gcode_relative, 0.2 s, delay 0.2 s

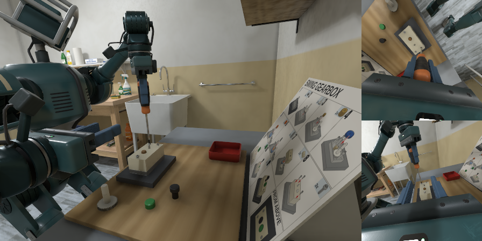R 410 -261 1051, 17 98 0, 98 -17 -1, 46. L 416 -55 1080, -2 -1 -100, -51 86 0, 29. Base. Camera 641 -580 1159, -20 94 -26, 98 20 -6

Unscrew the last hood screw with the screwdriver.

T2 G91 G1 X1.9 Y-0.7 Z1.0 A0.1 B0.2 C21.2 S0.8
